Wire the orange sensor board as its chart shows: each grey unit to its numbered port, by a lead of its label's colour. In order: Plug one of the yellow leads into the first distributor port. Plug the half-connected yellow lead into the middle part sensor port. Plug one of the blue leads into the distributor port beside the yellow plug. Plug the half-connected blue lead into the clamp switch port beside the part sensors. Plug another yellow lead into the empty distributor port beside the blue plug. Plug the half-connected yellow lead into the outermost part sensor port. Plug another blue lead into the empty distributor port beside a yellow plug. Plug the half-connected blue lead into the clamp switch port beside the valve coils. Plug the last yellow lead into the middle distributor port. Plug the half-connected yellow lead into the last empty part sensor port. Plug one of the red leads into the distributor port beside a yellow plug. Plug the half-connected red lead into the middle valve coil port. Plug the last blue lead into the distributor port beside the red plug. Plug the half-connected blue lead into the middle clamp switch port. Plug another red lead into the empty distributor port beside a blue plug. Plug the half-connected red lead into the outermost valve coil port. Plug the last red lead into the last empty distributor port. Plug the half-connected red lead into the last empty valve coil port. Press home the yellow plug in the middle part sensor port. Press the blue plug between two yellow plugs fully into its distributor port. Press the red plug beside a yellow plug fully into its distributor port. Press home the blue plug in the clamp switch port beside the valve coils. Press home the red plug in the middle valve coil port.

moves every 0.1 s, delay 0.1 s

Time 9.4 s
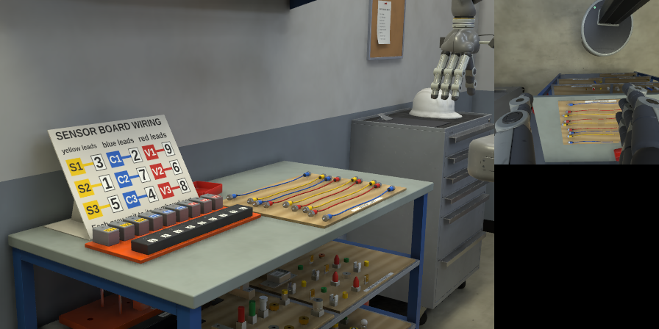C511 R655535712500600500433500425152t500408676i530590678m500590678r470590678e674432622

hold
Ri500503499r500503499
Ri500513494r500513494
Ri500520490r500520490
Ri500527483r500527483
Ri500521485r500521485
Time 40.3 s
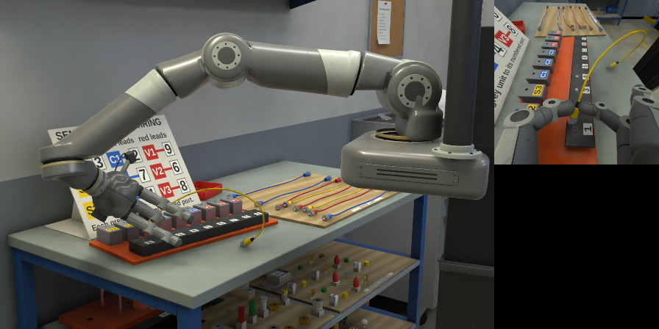C511 R448603608558560556569500428005t500485658i530605672m500513660r470608671e491511588

R500502498501500499500
R499504496503500497500
R499504495504500496500
R499504494503500497500
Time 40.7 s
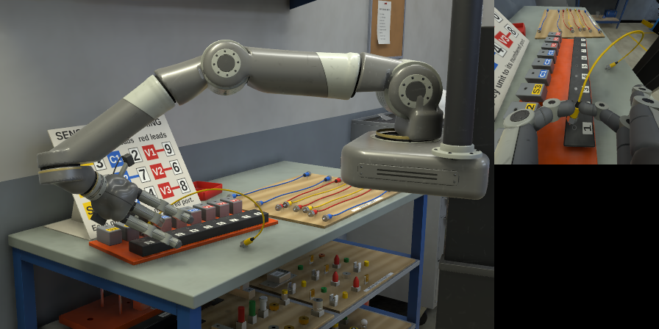C511 R447604607559557557569500428005t500485658i530605672m500513660r470608671e490514585

R500504497502500498500
R500505499
R499504500
R499504499
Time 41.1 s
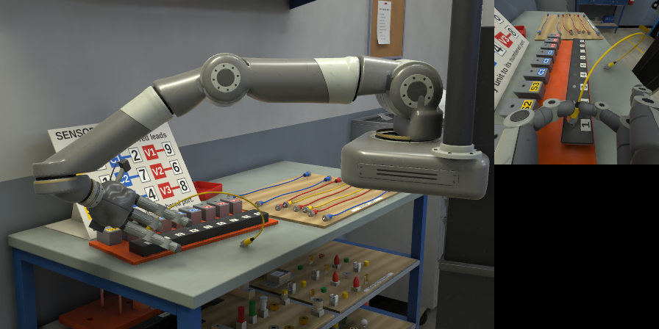C511 R447606605561554558569500428005t500485658i530605672m500513660r470608671e490520581

R497501498
R493499496t500506497m500491495
R491499494499500502500t500507496m500489494
R492501494497500504500t500505498m500492496
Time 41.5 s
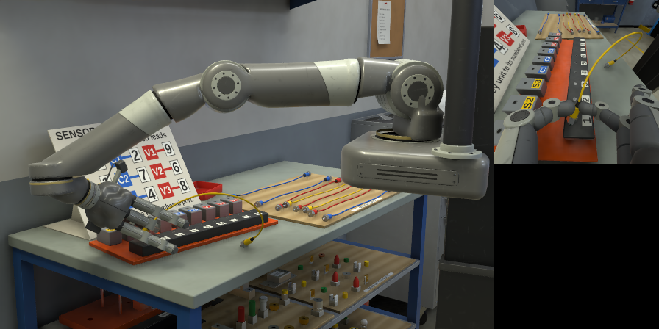C511 R445606604561554558569500428005t500485658i530605672m500513660r470608671e490524579

R493501496496500504500
R493501497497499503500
R496501498498499502500t500505497
R499501499
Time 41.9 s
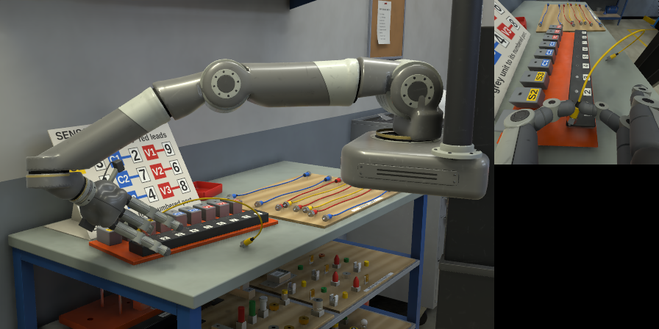C511 R442606602557560556570501428005t500485658i530605672m500513660r470608671e490523580

hold
hold
R500494500
R501489501
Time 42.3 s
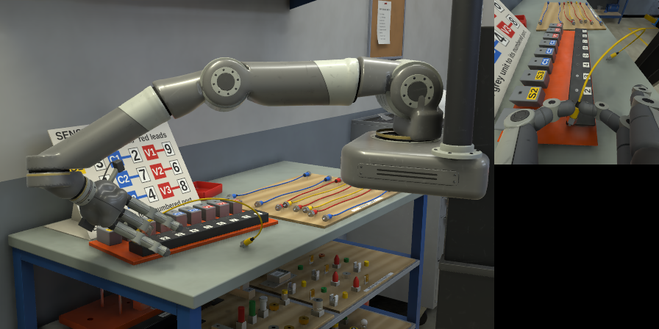C511 R442606602557560556570500428005t500485658i530605672m500513660r470608671e490523580

R504490505
R509495508
R510497510
R510499509
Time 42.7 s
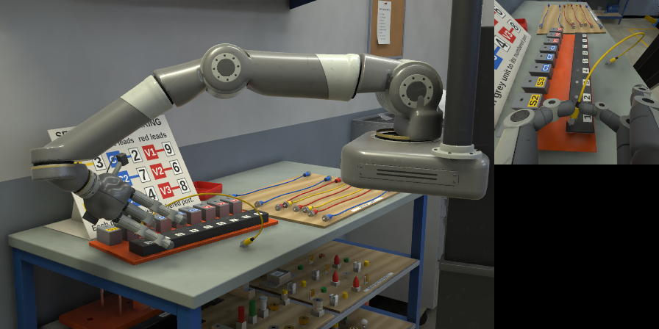C511 R444603605557560556570500428005t500485658i530605672m500513660r470608671e490516583

R508499507
R506499505
R504499503
R502500502
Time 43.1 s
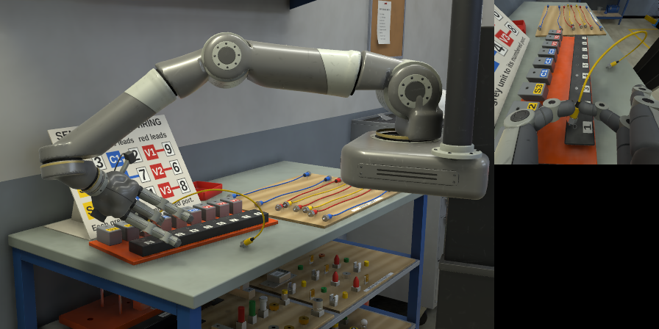C511 R448603607557560556570500428005t500485658i530605672m500513660r470608671e491510586

hold
R500500501
Re499502504
hold
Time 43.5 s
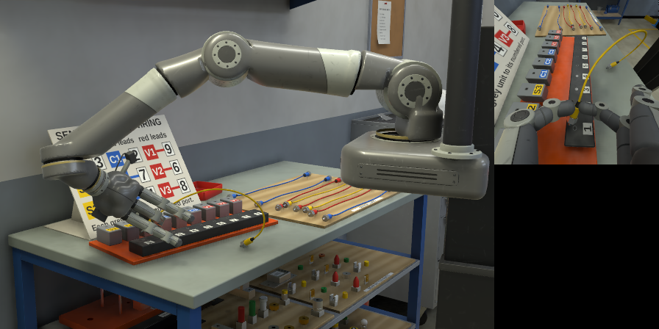C511 R448603608557560556570500428005t500485658i530605672m500513660r470608671e491510587

hold
hold
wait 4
R500502498504500496500
R500504496507500492500
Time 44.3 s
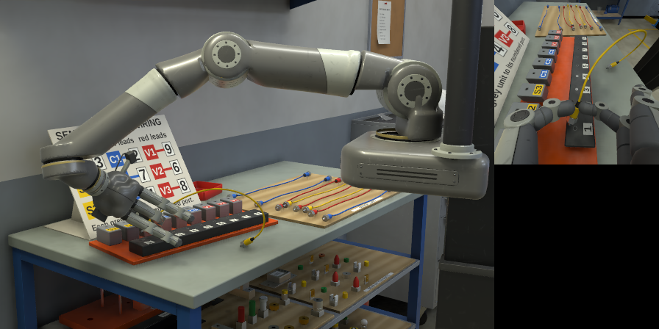C511 R448603608557560556570500428005t500485658i530605672m500513660r470608671e491510588

R499505494507500492500m500491495
Rt500506496m500490494e500521479
R501500500502500499500t500505497m500491495
Rm500492496
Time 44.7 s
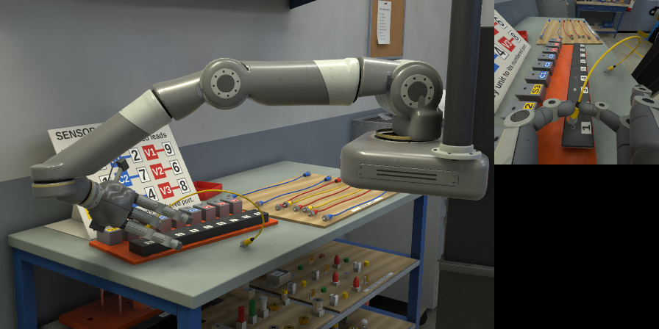C511 R447604606562550560569500428004t500485658i530605672m500513660r470608671e490522578

hold
hold
R500500500
hold
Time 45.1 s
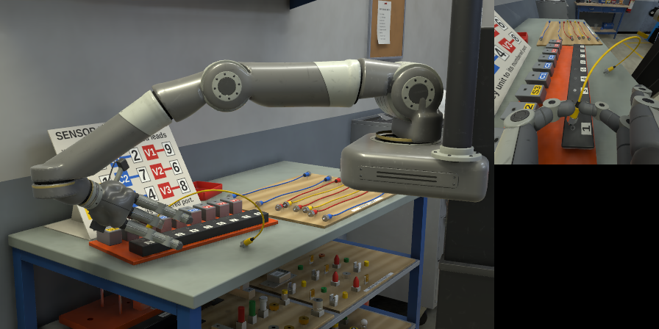C511 R448604606563549560569500428005t500485658i530605672m500513660r470608671e490523577

R500499500
R500494501
R501491501499500501500
R501494503497500503500
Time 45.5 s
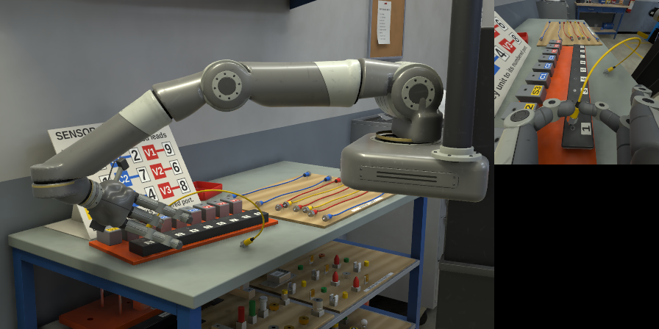C511 R448603606563549561569500428005t500485658i530605672m500513660r470608671e490522577

R501499503495500505500
R500502503495500505500m500491495
R500502502496500504500
R500501501497500503500m500492496
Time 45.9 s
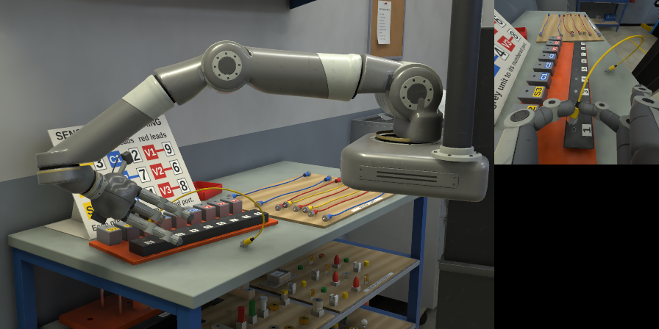C511 R448602607559556558569500428005t500485658i530605672m500513660r470608671e491513582

R500501501497500502500
hold
R500500500499500501500
hold
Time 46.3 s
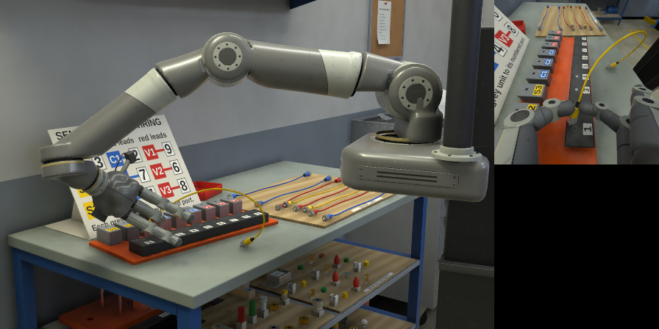C511 R448603608558560556570500428005t500485658i530605672m500513660r470608671e491510585

hold
hold
hold
R500500501500494498500
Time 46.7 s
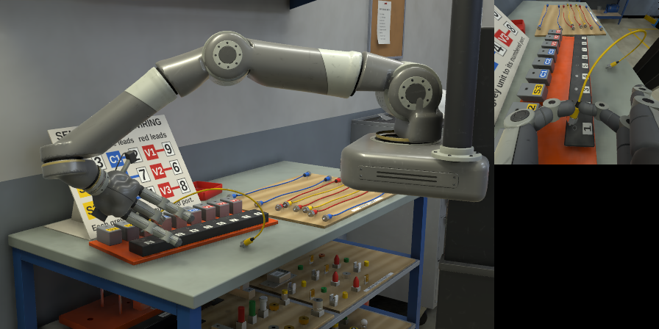C511 R448603608557561555570500428005t500485658i530605672m500513660r470608671e491509585

R500499502500486495500
R499498501501477492500e502489490
R498497501502471490500t500506497m500490495
R496498502503467489500m500489494
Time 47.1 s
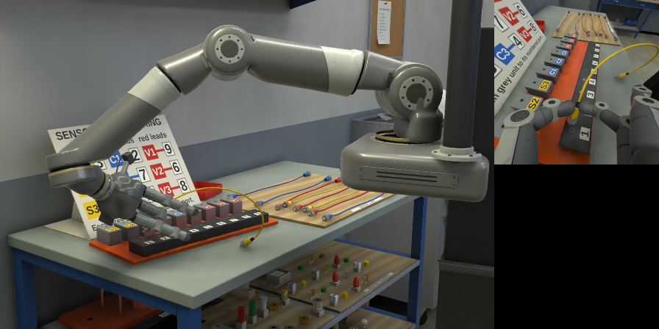C511 R447602609546555569585493448005t500485658i530605672m500513660r470608671e492507583

R495500502504466490500t500507496m500487493
R494501501505467491500t500508495m500486492e506482488
R493501502506471492500t500509494m500485491e505487491
R494501501505479495500t500510494m500484490
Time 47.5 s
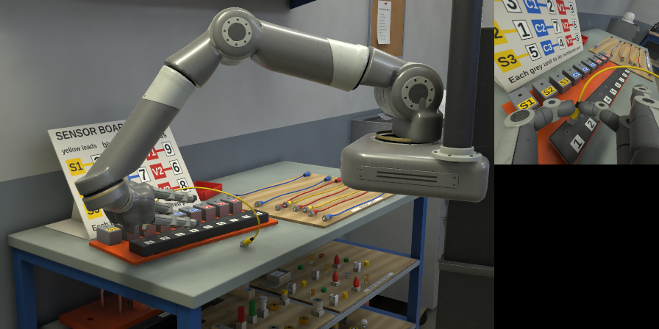C511 R444602610514545588598481494004t500485658i530605672m500513660r470608671e494498577

R497501501503487497500m500484491
R498500501501493498500t500508495m500486492
R499500501501496499500t500505497m500491495
Rt500504498m500492496
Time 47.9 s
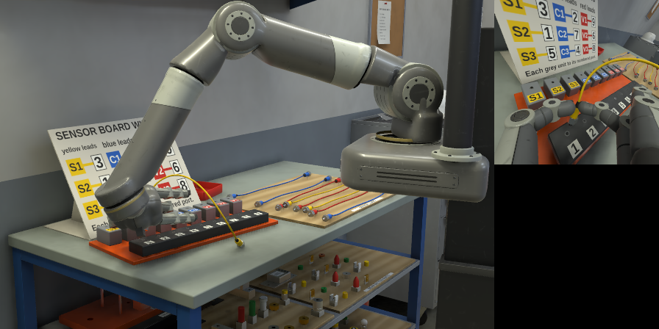C511 R442602611500541591596476511004t500486658i530605672m500513660r470608671e496495575

hold
hold
hold
hold
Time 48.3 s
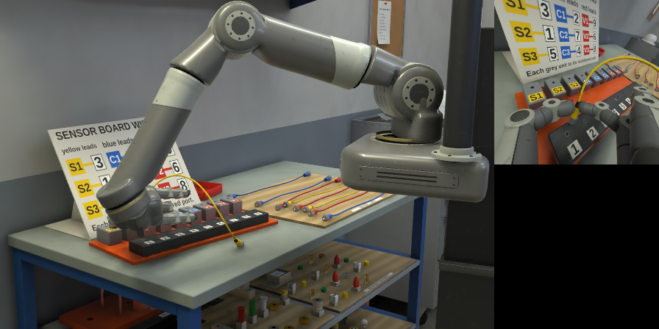C511 R442602611499541591596476512004t500485658i530605672m500513660r470608671e496495574

hold
hold
R501504495
R501508491
R501508493
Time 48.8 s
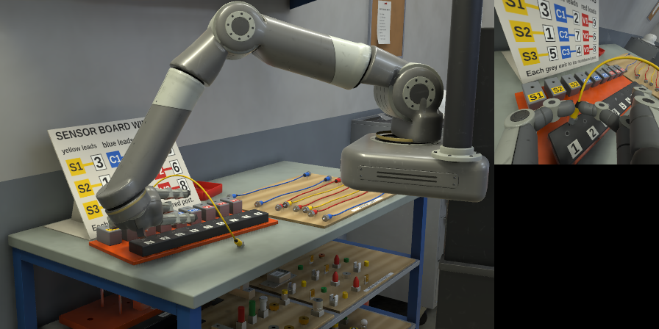C511 R442603610499541591596476511004t500485658i530605672m500513660r470608671e496496574

R500505498
R501504500
R501504498
R500503495t500506497m500491495
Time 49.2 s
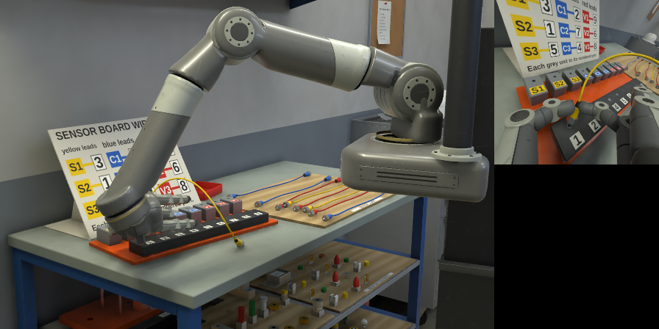C511 R442605608499541591596476511004t500485658i530605672m500513661r470608671e495498572

R500502492t500507496m500489493
R500503489497500499500m500487493
R500503488494501499500t500508495m500485491
R500504489493501499500t500510494m500484491
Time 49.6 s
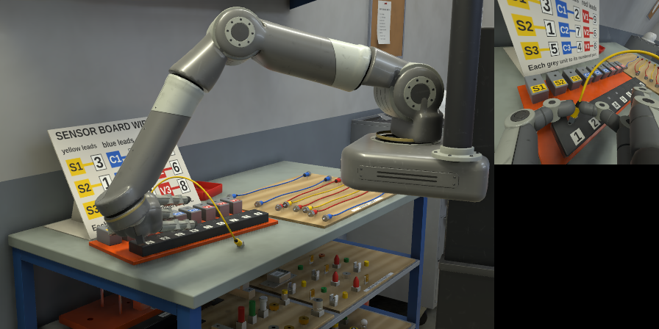C511 R442605606500542591597476511005t500485659i530605672m500514661r470608671e495498572

R501506490493501499500
R501506493
R501505496498500499500m500483491
hold
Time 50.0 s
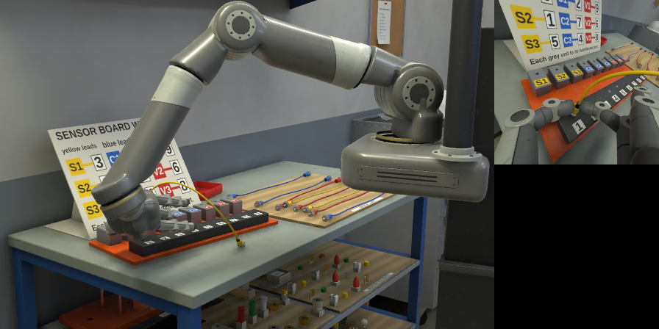C511 R442606604501549587597477511006t500485660i530605672m500513660r470608671e495495575

hold
hold
hold
hold
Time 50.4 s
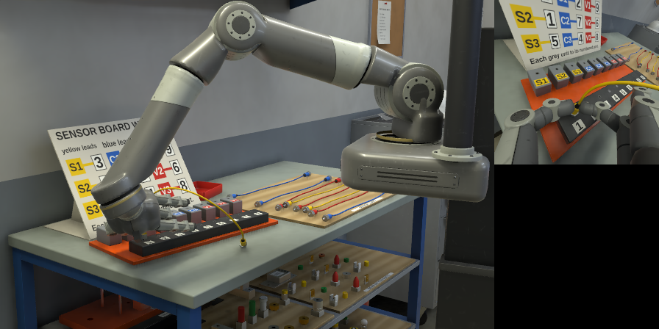C511 R442606604502549587597477511006t500485660i530605672m500513660r470608671e496495575

hold
R500505499
R500506500
R500508501
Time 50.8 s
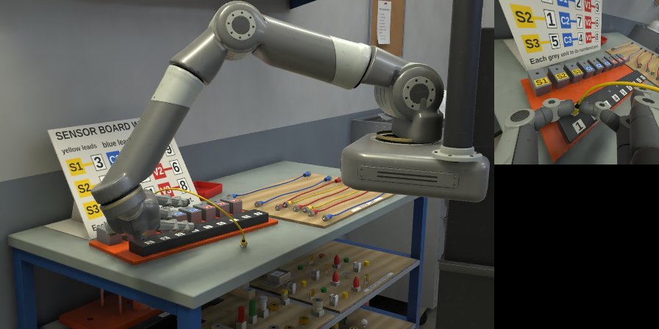C511 R442606604502549587597477511006t500485660i530605672m500513660r470608671e495495575

R500508501
R500508501
R500511502
R500512502
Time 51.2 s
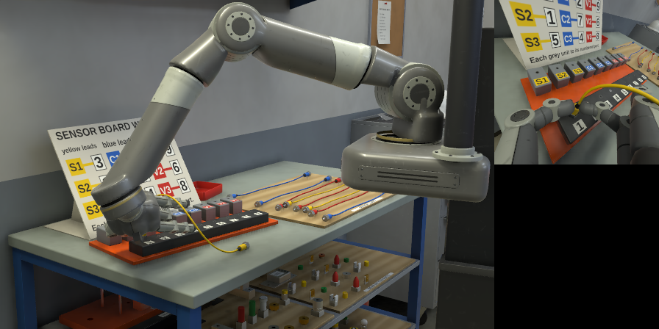C511 R442607604502550587597477512006t500485659i530605672m500514660r470608671e495496575

hold
R501512502
hold
hold
R500507501
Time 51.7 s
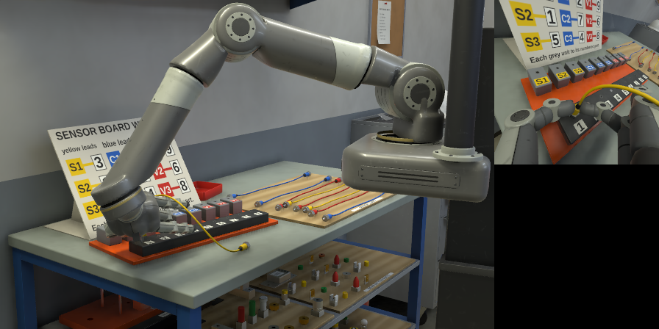C511 R442607604501550587597477512006t500485658i530605672m500515659r470608671e495496575

R500504500
R500501500
R500499501e499500503
R500499501
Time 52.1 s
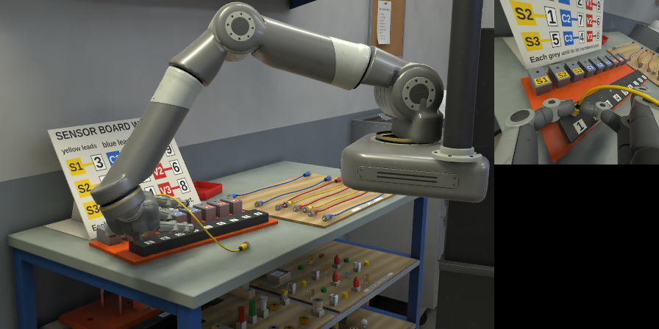C511 R442607604502550587596476512006t500485659i530605672m500514659r470608671e495496575

hold
hold
Rt500509493i500505497m500486492r500502499
Rt500502496i500505496m500495496r500505496
Rt500494498i500510492m500505499r500514489
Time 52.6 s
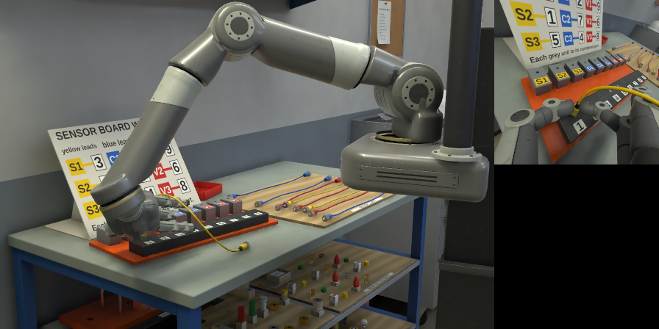C511 R442606604502550587596476512006t500485659i530606672m500513660r470608670e495496576

Rt500491499i500516487m500509501
Rt500491500i500513490m500510502
Rt500494500i500509493
Rt500498500i500504497m500502500r500505496
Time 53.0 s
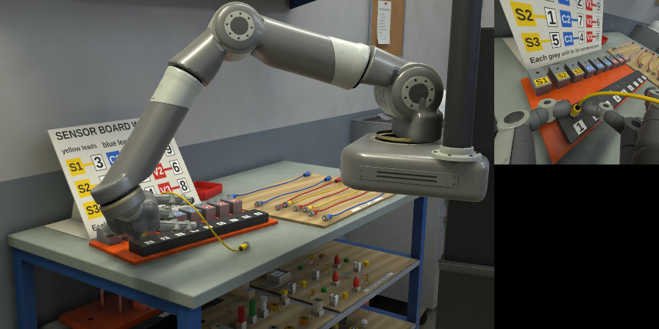C511 R442606604502550587596476512020t500477658i530621660m500521660r470617663e495496576

Rr500505496
R501500495499500501500r500505496
R501499487498501503500r500504496
R496498481497502505500
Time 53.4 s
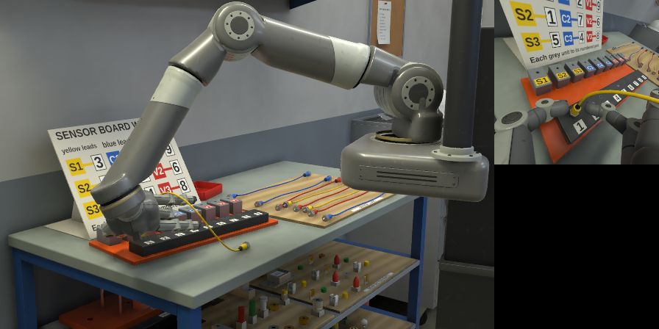C511 R442606603501551586597477512025t500475658i530625657m500523660r470622660e495495576

R488499478497503507500
R481498479494509507500
R478494483488517506500
R479488489481525507500e495507526
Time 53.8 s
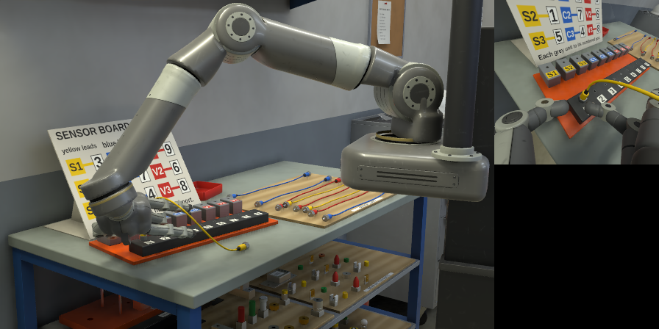C511 R437606594503556583599487506025t500475658i530625657m500523660r470624657e495497573

R481484493475530509500e496500539
R484482496472533512500
R487481497472534514500
R493480499475535516500
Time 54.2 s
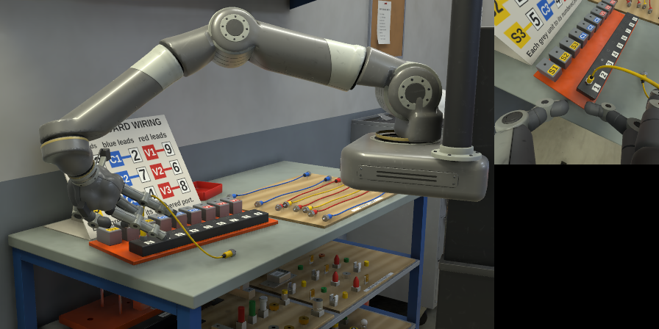C511 R429600589523581554594495466025t500475658i530625657m500523660r470625657e494498586

R500480501479536518500
R508480503483537519500e529458556
R515480505487538518500e537448540
R522481507490538517500e541445528
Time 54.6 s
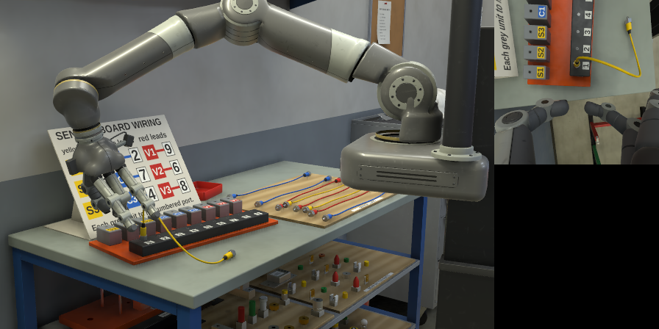C511 R428592588517598514563500423025t500475658i530625657m500523660r470625657e501484610

R528482510494538514500
R533483512496538512500
R536484513498538511500
R538484514499538510500
